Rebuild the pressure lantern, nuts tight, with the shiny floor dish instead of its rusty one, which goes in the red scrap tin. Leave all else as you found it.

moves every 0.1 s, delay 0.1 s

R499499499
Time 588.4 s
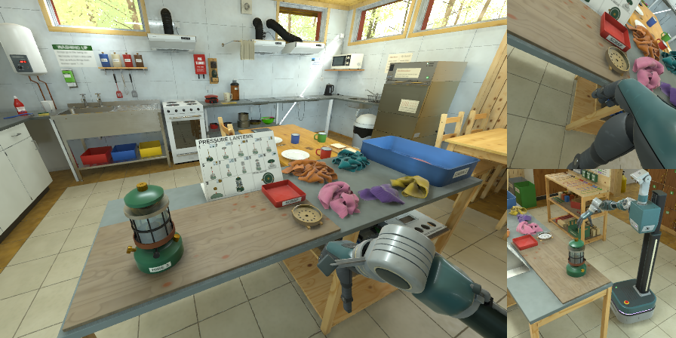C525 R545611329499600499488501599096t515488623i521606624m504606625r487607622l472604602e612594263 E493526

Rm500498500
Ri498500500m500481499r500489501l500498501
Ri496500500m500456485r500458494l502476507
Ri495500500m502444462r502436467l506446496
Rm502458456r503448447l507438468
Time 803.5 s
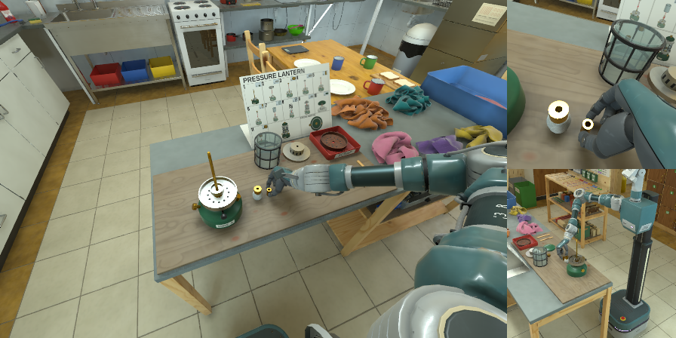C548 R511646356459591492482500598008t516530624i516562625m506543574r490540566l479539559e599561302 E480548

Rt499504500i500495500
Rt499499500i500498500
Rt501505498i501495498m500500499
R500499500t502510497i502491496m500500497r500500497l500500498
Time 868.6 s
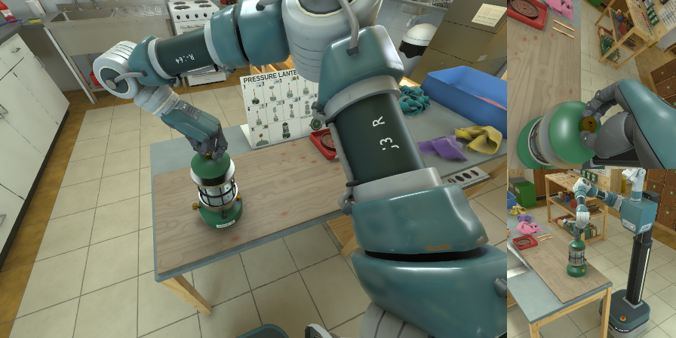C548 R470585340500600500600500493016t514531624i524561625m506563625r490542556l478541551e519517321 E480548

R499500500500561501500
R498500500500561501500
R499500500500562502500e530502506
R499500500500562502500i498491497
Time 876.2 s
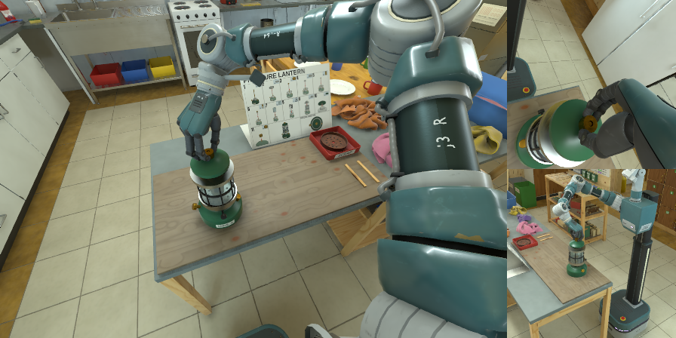C548 R470585341501600501439501421016t517532623i523563624m507564624r490543556l478542551e550518322 E480548

R498500499500547501500t500502500i500499500m500499500e532489483
R498500499500533501500t500499500i500501500m500501500e523496489
R498499500500517501500i500502500m500503500
Rt500500499i500503500m500503500
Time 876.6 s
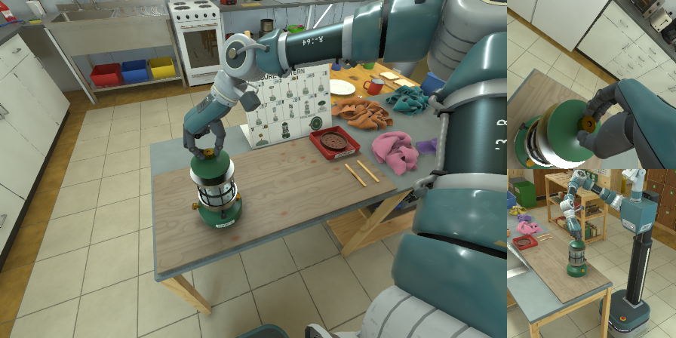C548 R470585341500600500404500473018t517530624i523563624m506563624r490543556l478542551e563514316 E480548

Rt500499499i500503500m500504500
hold
R500500498500496500500t499500500i500501500
R500500498500486500500i500499500
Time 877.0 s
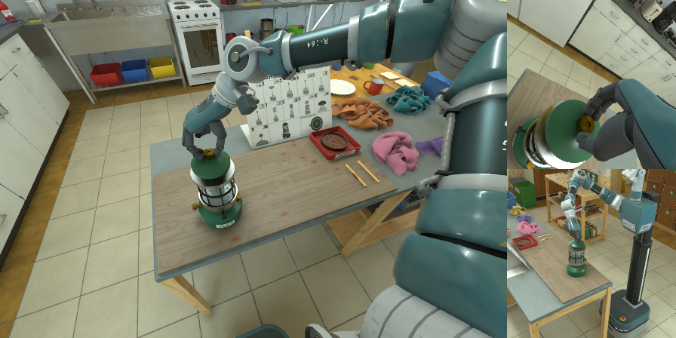C548 R470585341500600500402500482025t518527624i524567624m507567624r490543556l478542551e564514315 E480548

R499500499501472500500
R499500499501456500500
R499500499500445499500t500499500
R498500499500440499500t499497501i500502501m500501501r500499502l500499501
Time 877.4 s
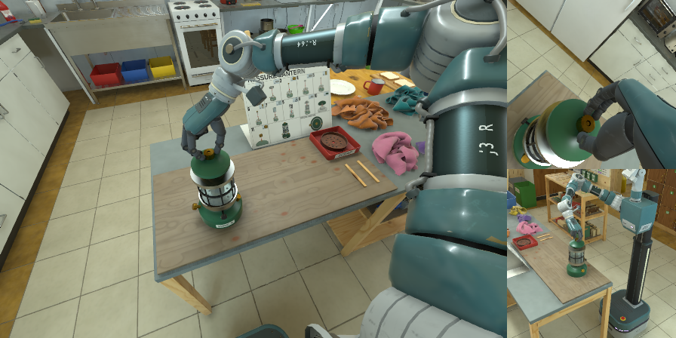C548 R470585341500600501415500448025t517527624i524566624m507568624r490543556l478542551e560521320 E480548

R498500498500438499500
R499500498500438499500t499498500i500501500l500499501
R499500497500439499500r500500502l500500501e445506505
R498499497501439499500i500501500l501498503
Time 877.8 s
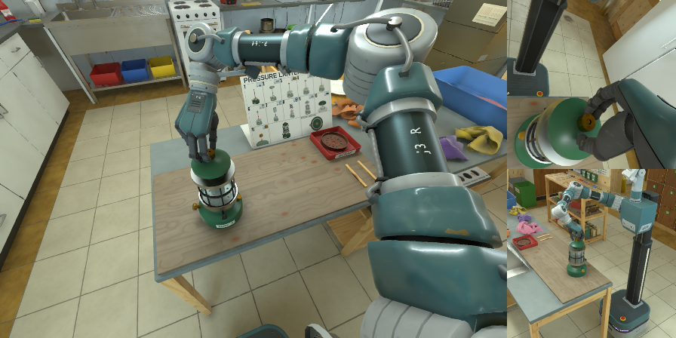C548 R470585341499600500484500401029t516525625i524568625m507569625r490542558l478541552e541528327 E480548

R498499497501439498500e455492494
R499500498501439498500r500500502l501498503e463489492
R499499498501439498500t499499500m500501500l501499502e474487491
R499499498502439499500i500501500r500497504e483478488
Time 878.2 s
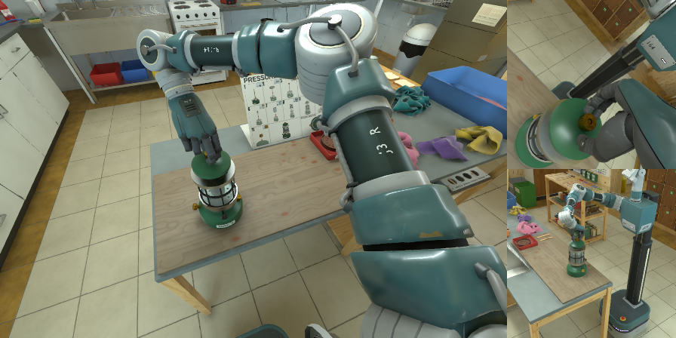C548 R470586340499600499565500424030t516525624i524569625m507569625r490542560l479539555e524526325 E480548

R500499498502438499500r500498504l500500502e492475488
R500499497501438499500l500500502
R500499497501439499500r500500502e512483493
R500499498501440499500r500500502l500500502e518475489
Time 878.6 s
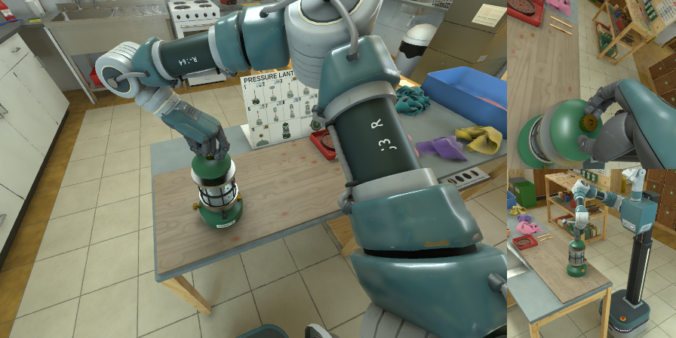C548 R470586340499600500600501501031t515524624i524570625m507570625r490540564l479538557e521518322 E480548

R501499498501439499500
R500499498501439500500
R501500499500439500500l500501501
R501499499500440500500
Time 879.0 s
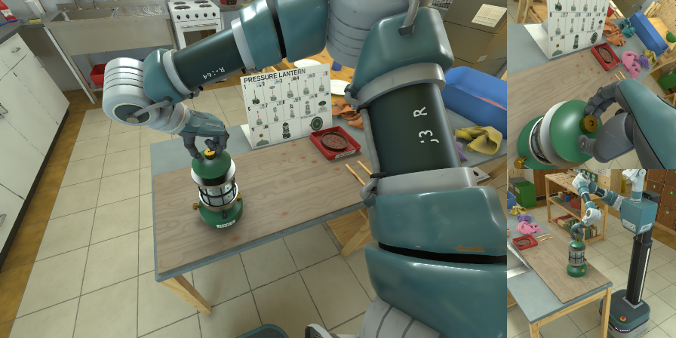C548 R470585340500600500564500577032t515524624i524570625m507570625r490540566l478538559e533510319 E480548

R500499498501440500500
R500499499501439500500
R500500499501443500500t500503500i500497500m500497500e557522496
R500500500500454500500t500508500i500491500m500491500
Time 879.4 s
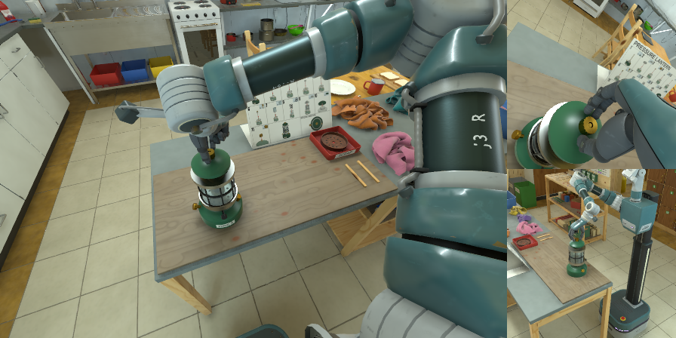C548 R470585340500600500483500599032t515524624i524570625m507570625r490540566l478539560e555515319 E480548

R499500500500468500500t500501500i500499500m499500500
R499500500500483501500t500505499i500498499m500498499r500500499l501500499
Rt501510498i499497499m500497499r500500497l501500497
Rt501513497i499494499m500494498
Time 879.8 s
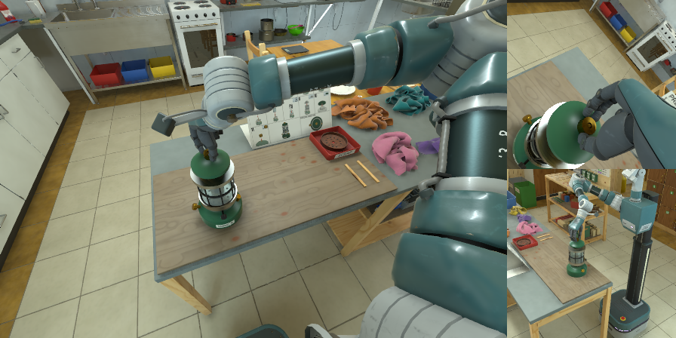C548 R470585340500600500438500579025t515527624i524566625m506567625r490540566l478539560e567521318 E480548

R499499499r500500497l501500497
Rt501511497i500496499m500496499r500500497l501500497
hold
R498500500500504500500m500497500r500500497l500500498
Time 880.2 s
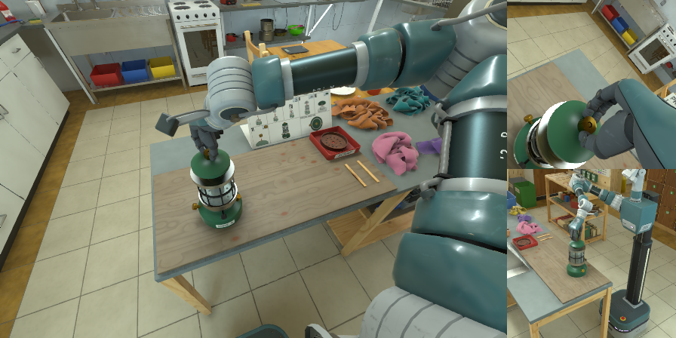C548 R470585340500600500438500578018t515530624i523563625m506563624r490540563l479539556e568521318 E480548

R498500499500514500500r500500497l500500498
R498500499500527500500l500500498
R498500498499543500500r500501498l500501498e463481504
R498500498499554500500
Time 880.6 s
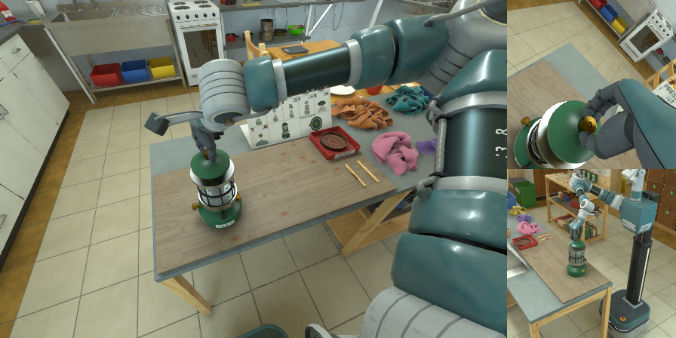C548 R470585340499600500448500585017t514530624i524563625m506562624r491540559l479539554e563519319 E480548

R498499498500559500500t503511497i499496499l500501499e442481503
R497499499500560500500r499501499l500501499
R498500499500560500500e445494501
R498500499500559499500t504511497i499495499m500495498r499501499l500501499
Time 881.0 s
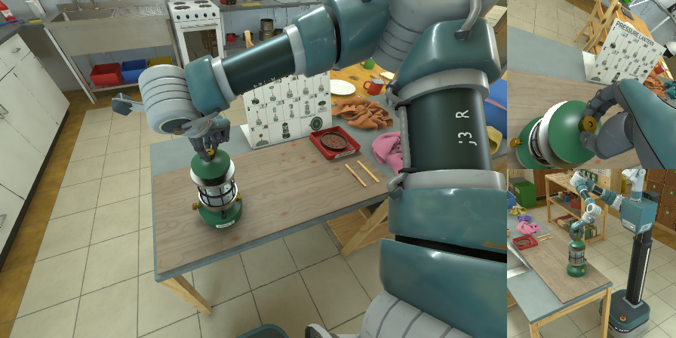C548 R470585340499600499529501596017t513531624i523563625m506563625r490541557l479541552e542512320 E480548

R497500499500559499500e452496495
R497500499500560500500e458498494
R497499499500560500500t505511497r500502499
R498500500499559500500
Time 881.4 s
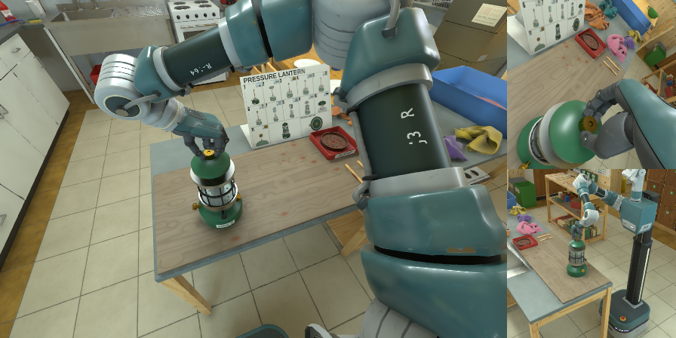C548 R470585340499600500590500544017t514532623i523564625m506563625r490542556l478542551e524511318 E480548

R498500500499559500500e485515505
R498500500500559500500
R498500500500559500500t503510498i499493498
R499500500500560501500
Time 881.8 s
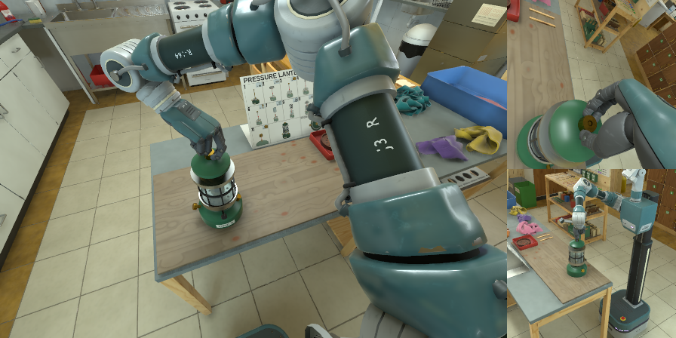C548 R470585340500600500593500463017t515532623i523565625m507563625r490543556l478542551e517516320 E480548

R499500500500560501500
R500500500500559500500
R499500500499559500500
R499500500500560501500
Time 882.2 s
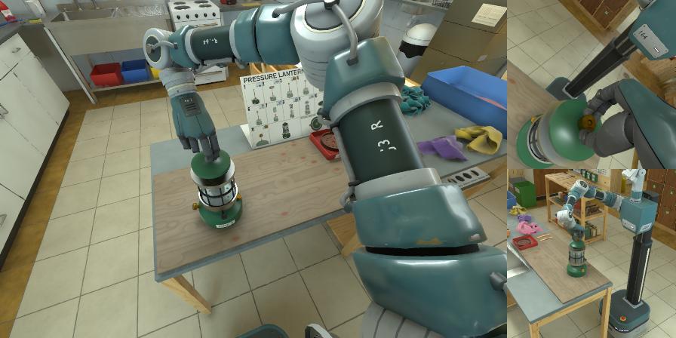C548 R470585341500600500545500411017t516533624i524565625m507563625r490543556l478542551e525520323 E480548

R500500499500560501500e554502501
R500500498500556501500t501508497i499491497
R499500498499546501500
R499499498499533501500e531500495
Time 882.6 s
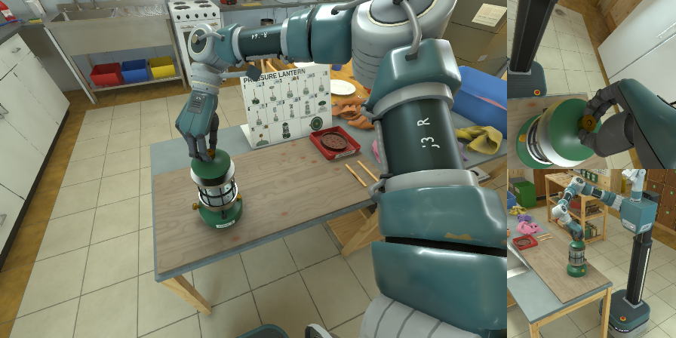C548 R470586341500600501457501410016t516532624i524565625m507563624r490543556l478542551e544519323 E480548

R499499499500517501500
Rt503511497i498494499
hold
hold
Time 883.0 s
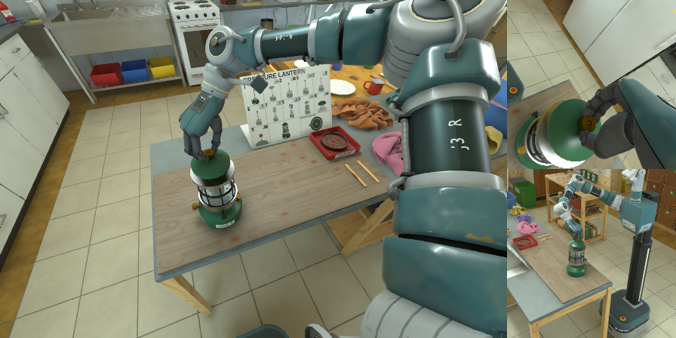C548 R470586340500600500432500426016t515531624i524563625m507562624r490543556l478542551e552519322 E480548

R499500499500509500500
R499500499500519500500
R500499498500530500500e525499492
R500500498500536500500e530502491
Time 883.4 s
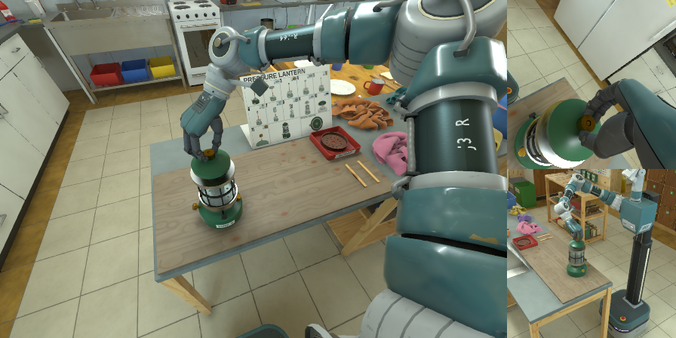C548 R470586341500600500424500435016t515531624i523564625m507562624r490543556l478542551e555518320 E480548

R500499498500533501500e526500491
R499499498500525501500e518499493
R498499498500514500500
R498499498500506500500t507511498i499493498m499496499
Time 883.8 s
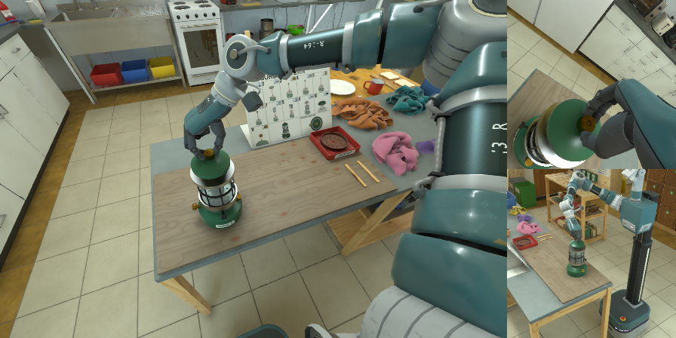C548 R470586341500600500405500470016t513531624i523563625m507562624r490543556l478542551e564517317 E480548

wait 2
R499500498t506509498i499495499m500499500
Rt502503499i499498499m501500500
Rt500499500i500501500m500501500
Rt500499500m500502500
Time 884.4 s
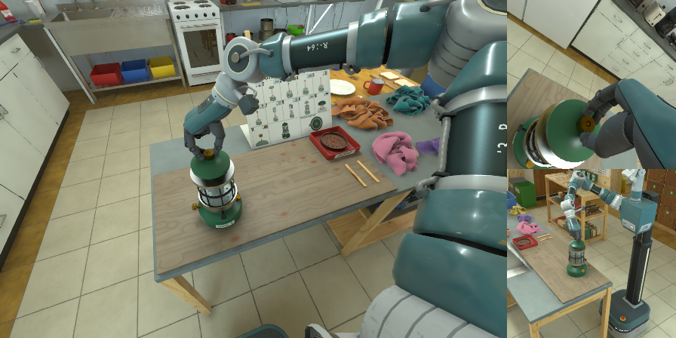C548 R470586340500600500402500479016t513530624i524563625m506560624r490543556l478542551e565517316 E480548

Rt500498500i500502500m500503500
Rt501498500i500503500m500503500
Rt501495500i500506500m500506500r500499501l500499501
R500499499t503495500m500506501r500499502
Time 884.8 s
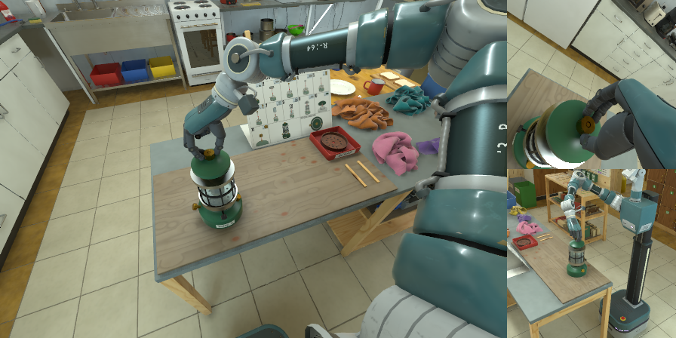C548 R470586340500600500402500479021t512528624i524565625m506563624r490543556l478542551e565517316 E480548

Rt502497500m500505501r500498506l501498505
Rt502499500m500503501r500499504l501499504
R499499498500498500500r500497504
R499499498501489500500r500499505l501499503
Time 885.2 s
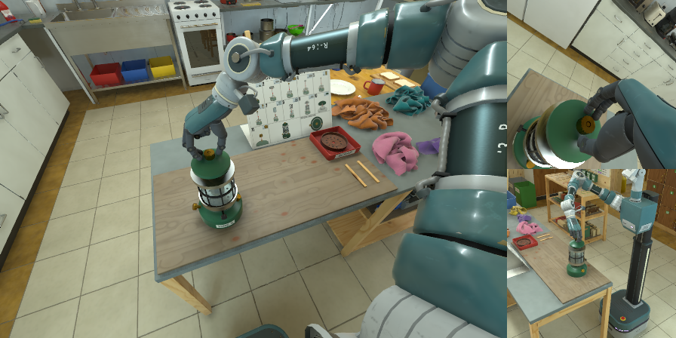C548 R470586340500600500402500479032t514523624i524570625m506569625r490541561l479540555e565517316 E480548

R500499498503477501500
R500499499505461502500l500499503
R500499499506450503500
R500500499505444504500r500500501
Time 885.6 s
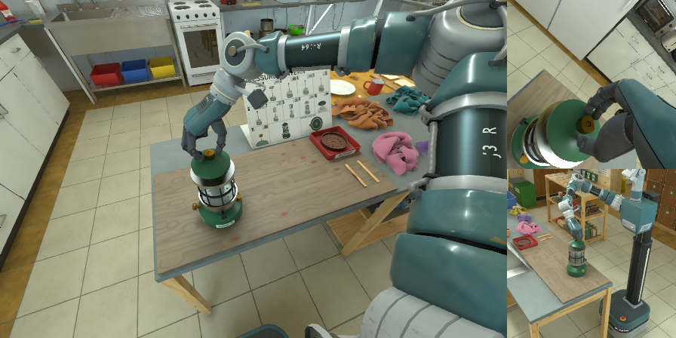C548 R470585341497600503414500450032t515523624i524570625m506570625r490540565l479539558e563522320 E480548

R499500498504444505500l500501501
R499500498502454504500
R500500498501466503500
R500500498501481501500
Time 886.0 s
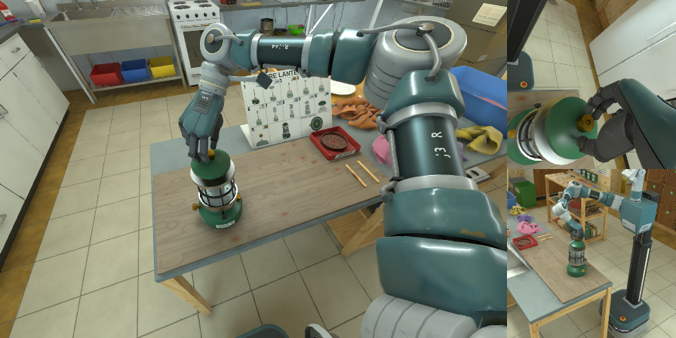C548 R470585340487599504470499404032t515523624i524570625m506570625r490540566l478539559e551530326 E480548

hold
hold
hold
R500500497
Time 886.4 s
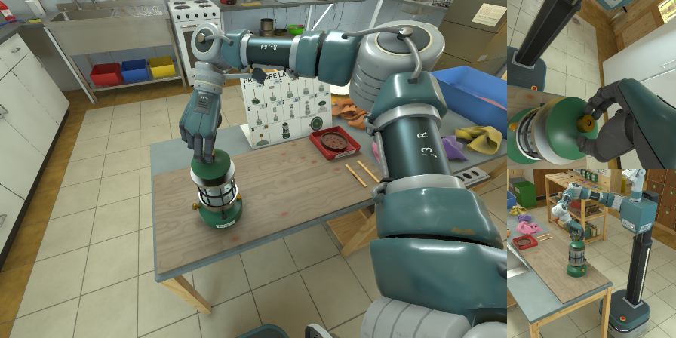C548 R470585340485599502487500401032t515523624i524570625m506570625r490540566l478539560e548531327 E480548

R500500496t500503500i500498500m500497500
Rt500509500i500492500m500492500
Rt500503500i500498500m500499500
Rt501513497i499494499m500494498r500501498l501500499
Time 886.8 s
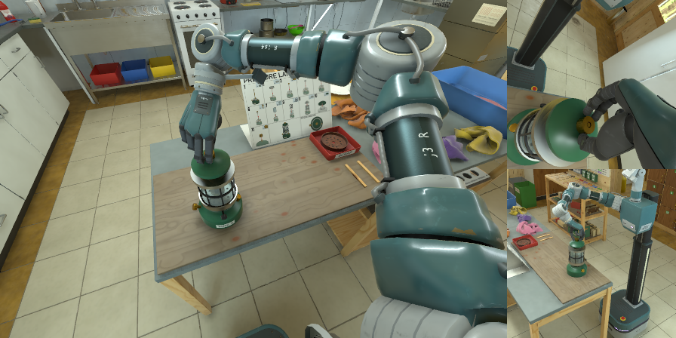C548 R470585340485599502487500401023t515528624i524566625m506565625r490540566l478539560e548531327 E480548

Rt500499500i500497500m500496500r500501500l501500500
Ri500496500
Ri500502501m500497501r500500501
Rt501512497i499496499m500497498r500500499l500500499
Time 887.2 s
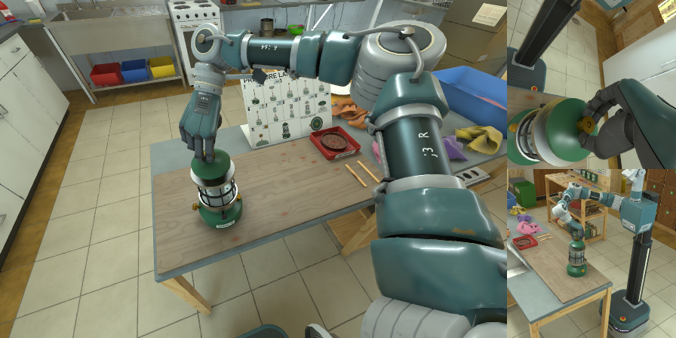C548 R470585340485599502487500401019t515528624i524563625m506561625r490541566l479539559e548531327 E480548

Rt503524492i498490496m500492495r500500497l500500497
Rt503528489i498486495m500489494
R500499497500502500500t502521493i499489497m500491496r500500497
R500500497500510500500t502521493i499488496m499490496r500500497l501501498
